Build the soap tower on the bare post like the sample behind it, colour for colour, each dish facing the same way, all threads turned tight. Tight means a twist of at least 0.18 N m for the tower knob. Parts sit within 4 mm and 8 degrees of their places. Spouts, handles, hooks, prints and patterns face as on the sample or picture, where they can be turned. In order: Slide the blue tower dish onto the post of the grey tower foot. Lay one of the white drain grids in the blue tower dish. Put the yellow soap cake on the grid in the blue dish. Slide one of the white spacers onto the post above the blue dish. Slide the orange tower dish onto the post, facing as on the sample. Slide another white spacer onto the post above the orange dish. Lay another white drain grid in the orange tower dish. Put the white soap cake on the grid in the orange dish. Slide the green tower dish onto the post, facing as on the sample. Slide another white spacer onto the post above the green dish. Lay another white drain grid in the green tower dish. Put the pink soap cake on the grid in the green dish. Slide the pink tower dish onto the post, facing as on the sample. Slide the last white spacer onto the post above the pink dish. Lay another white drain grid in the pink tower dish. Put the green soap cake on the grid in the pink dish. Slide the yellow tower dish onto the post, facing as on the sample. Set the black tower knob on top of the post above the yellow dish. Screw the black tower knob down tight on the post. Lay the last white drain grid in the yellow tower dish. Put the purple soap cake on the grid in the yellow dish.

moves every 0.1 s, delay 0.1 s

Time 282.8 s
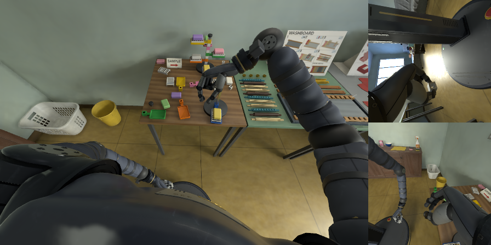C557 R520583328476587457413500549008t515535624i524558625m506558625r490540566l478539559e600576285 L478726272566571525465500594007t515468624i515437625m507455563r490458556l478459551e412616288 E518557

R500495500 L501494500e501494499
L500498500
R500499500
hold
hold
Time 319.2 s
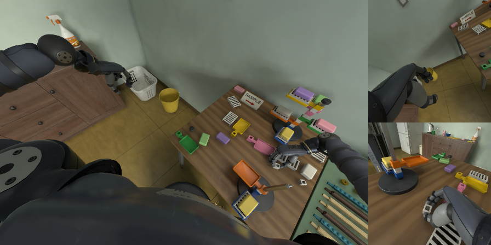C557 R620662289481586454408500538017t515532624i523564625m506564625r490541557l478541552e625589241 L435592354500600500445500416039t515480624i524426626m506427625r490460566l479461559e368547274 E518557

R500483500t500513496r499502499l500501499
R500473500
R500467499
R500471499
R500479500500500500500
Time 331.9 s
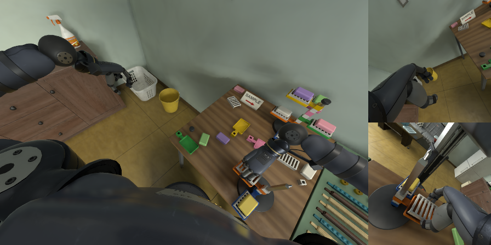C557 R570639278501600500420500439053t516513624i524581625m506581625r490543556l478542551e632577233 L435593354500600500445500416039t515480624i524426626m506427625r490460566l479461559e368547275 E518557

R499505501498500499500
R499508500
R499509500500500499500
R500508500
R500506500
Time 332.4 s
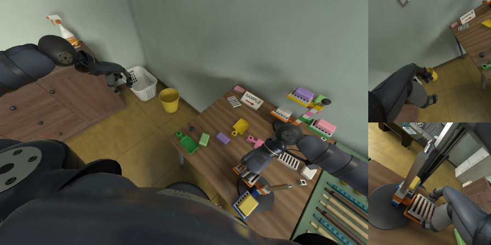C557 R570643278502600498420501439053t516513624i524581625m506581625r490543556l478542551e631579235 L435593354500600500445500416039t515480624i524426626m506427625r490460566l479461559e368547274 E518557

R500504500
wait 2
Rt500516498i499492499m500493499
Rt500505500i500497500m500497500
Rt500499500i500501500m500501500
Rt500498500i500502500m500502500
Rt500498500i500504500m500504500
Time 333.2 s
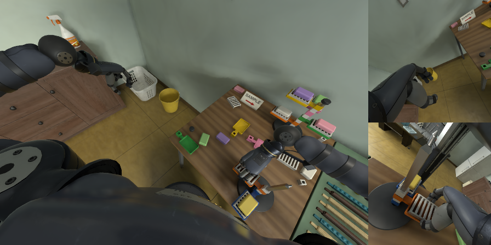C557 R570643278502600499420501439056t516511625i524581625m506581625r490543556l478542551e631580235 L435593354500600500445500416039t515480624i524426626m506427625r490460566l479461559e368547274 E518557

Rt500497500i500504500m500504500
Ri500502500
Ri500501500m500501500
R500498500t500495500i500504500m500504500r500498504l501498502
R501488500t500496500l501497503
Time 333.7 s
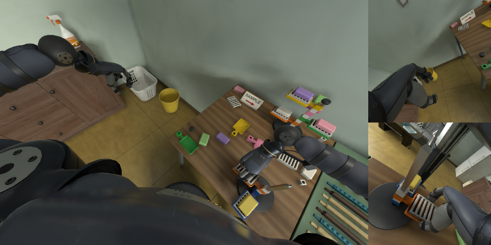C557 R570644278502600499420501439063t516508625i524585625m506585625r490543556l478542551e631580235 L435593354500600500445500416039t515480624i524426626m506427625r490460566l479461559e368547274 E518557

R503478500500502500500t499500500i499500500m500500501r500498510l501498508
R510476501499506501500t500509500i500495500m500495500r500499507
R520481501499510501500t499503500i500497500m500497500
R533490501499516502500t500502500
R544499501499522503500t500510499i500495500m500494499r500500499l500500499
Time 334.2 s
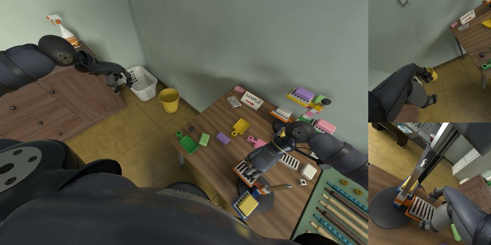C557 R578634278500600497412499452060t515509625i524585626m506585625r490540566l479539559e635573227 L435593354500600500445500416039t515480624i524426626m506427625r490460566l479461559e368547274 E518557

R553504501499526503500t500501500i500498500m500499500r500500501l500500501
R558507501499528503500t500506500i500496500m500496500r499500500l500500499
R559511501500529504500t500495500i500501500m500502500r500500501l500500501
R558513501501529504500
R558514501501529503500t500496500i500502500m500502500
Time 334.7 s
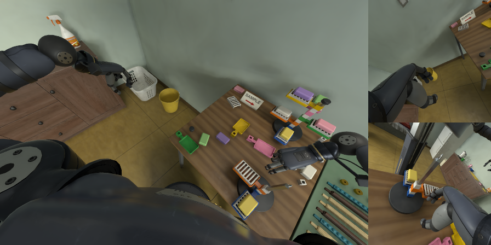C557 R605637279492600498400492496054t515513624i524582626m506582625r490540566l479539559e636564211 L435593354500600500445500416039t515480624i524426626m506427625r490460566l479461559e368547275 E518557

R559515501501529503500
R558516500502529503500
R558516500502529502500
R557516500502528502500e500502501
R554515501502527502500
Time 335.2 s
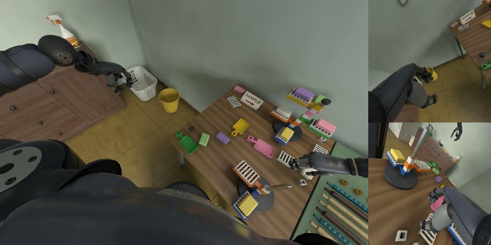C557 R639646280487599507416485552058t515510624i524583626m506583625r490540566l478539560e636563207 L435593354500600500445500416039t515480624i524426626m506427625r490460566l479461559e368547275 E518557

R547513501502524501500
R538511500502520501500
R526508501502514501500
R515505501501508500500
R507502500500504500500
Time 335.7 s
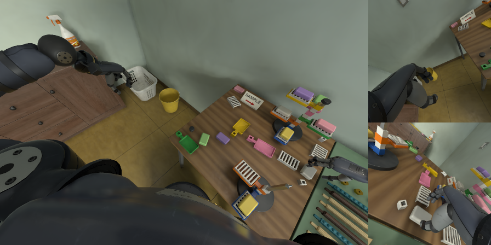C557 R657651280487598514437481575058t515510624i524583626m506583625r490540566l478539560e635567210 L435592354500600500445500416039t515480624i524426626m506427625r490460566l479461559e368547275 E518557

hold
hold
hold
R499508501
R498516503
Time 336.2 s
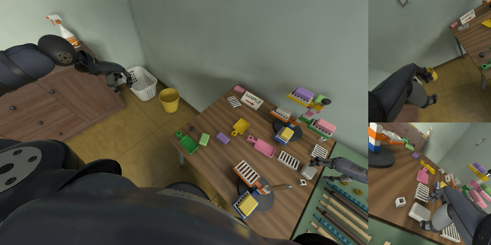C557 R658652280488598515439481577058t515510624i524583626m506583625r490540566l478539560e635568210 L435592354500600500445500416039t515480624i524426626m506427625r490460566l479461559e368547275 E518557

R497520504e496517507
R498519503e495518505
R498517502500500499500e496516504
R498513501e497512503
R499507501
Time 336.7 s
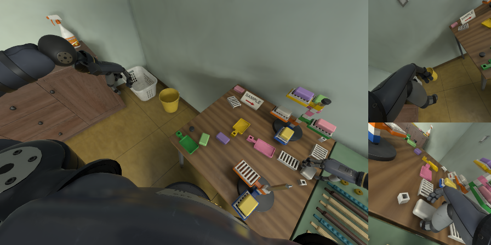C557 R657662282488598515438481576058t515510624i524583626m506583625r490540566l478539560e633577213 L435593354500600500445500416039t515480624i524426626m506427625r490460566l479461559e368547275 E518557

hold
Rt500509500i500492500m500492500
R500502500t500503500i500499500m500499500
Rt500511499i500496499m500496499r500500498l500500498
Rt501519497i499492499m500492498r500500497l501500497
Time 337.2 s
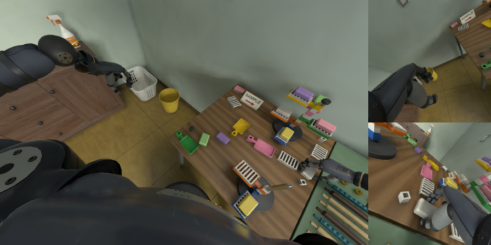C557 R657662282489598514438482577046t515518624i524579625m506579625r490540565l478539559e633577213 L435593354500600500445500416039t515480624i524426626m506427625r490460566l479461559e368547275 E518557

Rt501524495i499488498m500488497
Rm500490498r500500497l501501497
Rt501521495i499488498m500489498r500500497
Rl500500498
Rr500500497l500500498
Rt502521495l500500498
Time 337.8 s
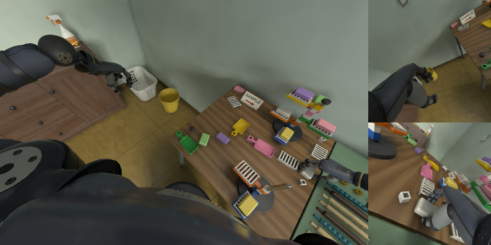C557 R657662282488598515438481577041t515520624i523577625m507577625r491540560l479540554e633577213 L435593354500600500445500416039t515480624i524426626m506427625r490460566l479461559e368547275 E518557

hold
R500494500r499501497l500501498
R499483500
R497470500501498500500
R493458500501496500500
R485450499500492500500r500502499l500501499
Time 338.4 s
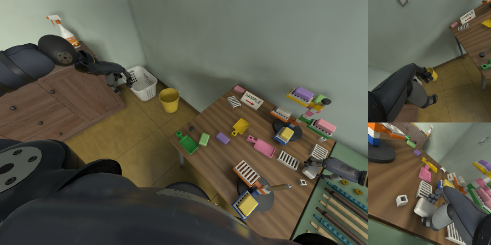C557 R656654282488598515437481575041t515520624i524576625m507576625r490541557l478541552e635569208 L435593354500600500445500416039t515480624i524426626m506427625r490460566l479461559e368547274 E518557

R476446499500488501500
R468445499500484501500
R464447499500481500500
R458453499500478500500
R451462499500475501500
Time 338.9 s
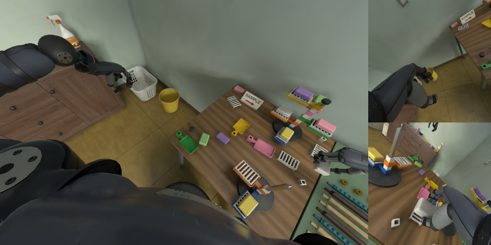C557 R638623281485598511416482552041t515520624i524576625m507576625r490543556l478542551e635554201 L435593354500600500445500416039t515480624i524426626m506427625r490460566l479461559e368547275 E518557

R446476498499472501500
R444491498499471501500
R442503499500470501500
R442510499500470501500
R442513499500470501500
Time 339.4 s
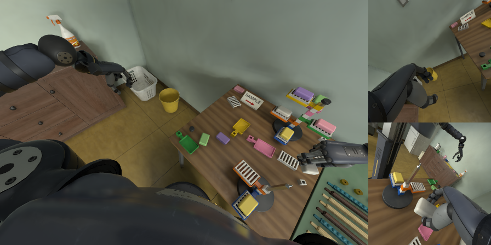C557 R608619280482598501402482502041t515520624i524576625m507576625r490543556l478542551e636561207 L435593354500600500445500416039t515480624i524426626m506427625r490460566l479461559e368547275 E518557

R442513498499471501500
R443513498499471500500
R444512499500472500500e493531539
R450513499500475501500e490528539
R459516498500479501500e489524534
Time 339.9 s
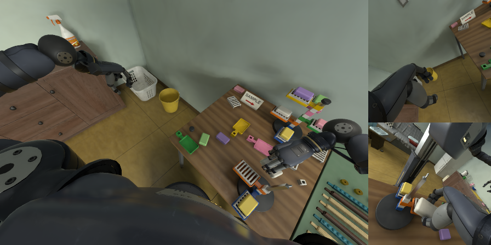C557 R581625278484598492412482456041t515520624i524576625m507576625r490543556l478542551e633578225 L435592354500600500445500416039t515480624i524426626m506427625r490460566l479461559e368547274 E518557

R472519498500485500500
R486520499500493500500
R495517500500498501500
hold
hold
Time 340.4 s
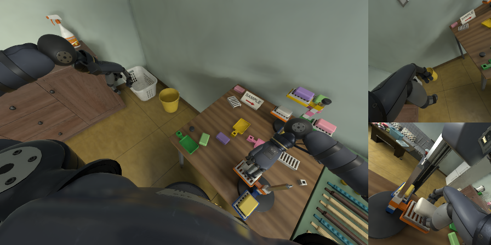C557 R570635278485598488422481441041t515520624i524576625m507576625r490543556l478542551e629585232 L435592354500600500445500416039t515480624i524426626m506427625r490460566l479461559e368547275 E518557

hold
hold
R500502499502500498500
R500504499503501496500
R500507499502501497500
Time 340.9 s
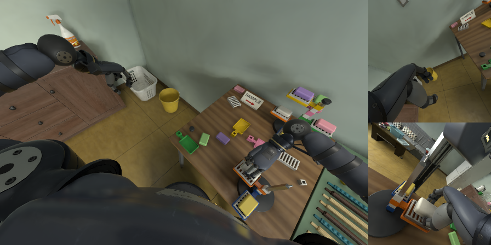C557 R571636278488599491421485441041t515520624i524576625m507576625r490543556l478542551e630584232 L435592354500600500445500416039t515480624i524426626m506427625r490460566l479461559e368547274 E518557

R500509499501501498500
R500509499501500499500
R500508500
R500505500
hold
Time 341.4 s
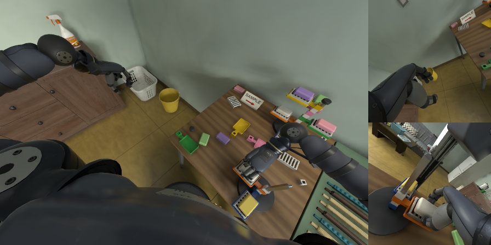C557 R570640278489599492421486441041t515520624i524576625m507576625r490543556l478542551e629585231 L435592354500600500445500416039t515480624i524426626m506427625r490460566l479461559e368547274 E518557

hold
Rt501511498i500495500m499495499 L506506503499501498500
Rt501500500i500499500m500499500 L514514506498501496500
Rt500499500i500501500m500501500 L524525511496503494500
Rt500498500i500503500m500503500 L533533515494504492500
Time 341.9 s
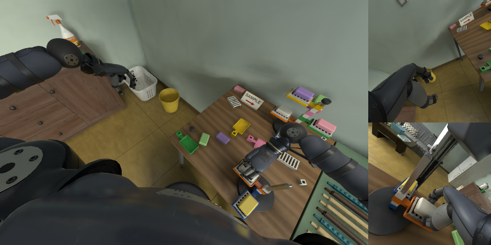C557 R571640278489599492421487441045t516518624i524578625m507578625r490543556l478542551e629585231 L442600357507600495443500418039t515480624i524426626m506427625r490460566l479461559e370548280 E518557

Rt500498500m500503500 L539540516493505490500
R501499501t499500500i500501500m500501500 L541544514492505488500
R502489501t500493500i500504500m500504500r500499502l500499502 L542546507491505488500
R503476502500501500500r500497504l500499503 L541547500491505488500
R506463502500505500500r500498506l501498506 L539548492491505488500e519520526
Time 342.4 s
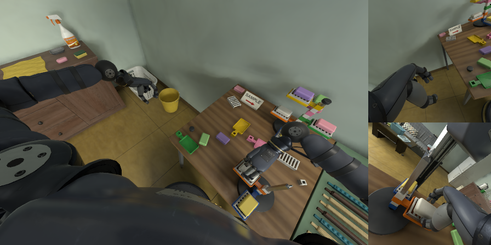C557 R572633278489599492420487442056t515512624i524583625m506583625r490541559l478541553e630584231 L465624360526594477435499424039t515480624i524426626m506427625r490460566l479461559e379559299 E518557

R509454503500509499500t500498500r500499504l500499504 L537548484491505488500
R513446504500514499500l500500503 L534546477491505489500
R516442504501519499500r500500502l500500502 L531545471491505490500
R520442504501524499500r500500502 L527541469491505491500
R522445504500528499500r500500502 L524536471492504492500
